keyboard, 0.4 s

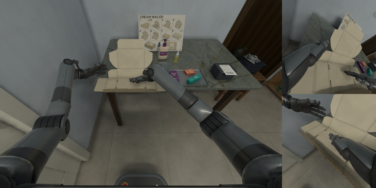R -25 549 493, -39 82 -41, -43 23 87, 28, tips 58 103 74, 33 143 97, 6 153 101, -22 144 97. L -238 496 596, 94 34 -5, 5 -26 -96, 28, tips 57 -103 74, 33 -142 96, 6 -153 101, -22 -142 101. Base. Head 0 50. Camera 1333, 0 76 65, 100 0 0

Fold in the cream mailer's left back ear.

R> x1 ring 0 0 1 L> d18 f14 w7 x1
